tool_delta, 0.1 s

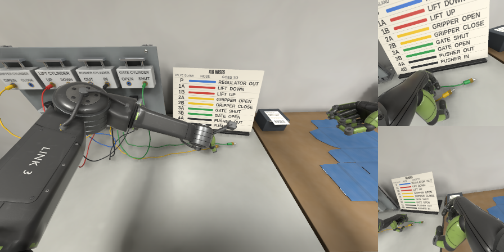R 428 257 313, -77 62 14, 17 -1 99, 15, tips 17 25 106, 17 68 107, 6 43 74, -10 40 66, -21 39 59. L 109 462 409, 38 92 5, 13 0 -99, 15, tips 17 -26 106, 17 -69 108, 6 -43 74, -10 -41 67, -21 -39 59. Base. Camera 1344, 0 65 76, 100 0 0

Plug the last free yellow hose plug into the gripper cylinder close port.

R500500500500500500501t500501500i500500500m500500500r500500500l500500500 L501498503501500498500t499501500i500500500m500500500r500500500l500500500 B500500500
